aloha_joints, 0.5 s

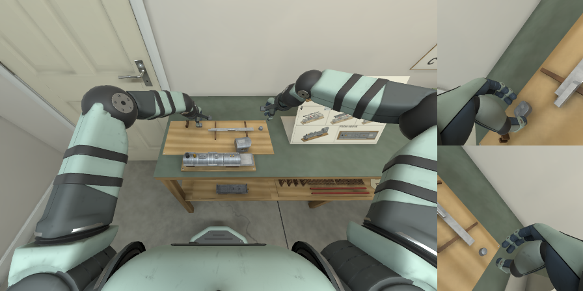R joints 121 36 53 92 51 5 -35, 607 -222 992, -1 -1 -100, 100 1 -1, 18, tips 12 24 104, 20 55 106, 5 54 105, -8 34 55. L joints 112 3 31 71 28 -2 -16, 661 101 898, -1 1 -100, -100 5 1, 33, tips 12 -17 104, 20 -62 105, 5 -62 105, -9 -34 55. Torso joints 732. Base. Head 0 55. Camera 128 -1 1454, 57 0 -82, 0 -100 0
[1.954, 0.061, 0.540, 1.233, 0.481, -0.041, -0.271, 0.41, 0.012, -0.017, 0.104, 0.020, -0.062, 0.105, 0.005, -0.062, 0.105, -0.009, -0.034, 0.055, 2.120, 0.626, 0.932, 1.597, 0.883, 0.093, -0.618, 0.23, 0.012, 0.024, 0.104, 0.020, 0.055, 0.106, 0.005, 0.054, 0.105, -0.008, 0.034, 0.055, 0.732, 0.000, 0.000, 0.000, -0.001, 0.961]

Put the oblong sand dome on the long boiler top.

[1.954, 0.061, 0.541, 1.233, 0.481, -0.041, -0.271, 0.41, 0.013, -0.016, 0.105, 0.020, -0.062, 0.106, 0.005, -0.063, 0.106, -0.009, -0.034, 0.056, 2.105, 0.627, 0.922, 1.602, 0.867, 0.118, -0.617, 0.22, 0.012, 0.025, 0.104, 0.020, 0.055, 0.106, 0.005, 0.055, 0.105, -0.008, 0.034, 0.055, 0.732, 0.000, 0.000, 0.000, -0.001, 0.961]
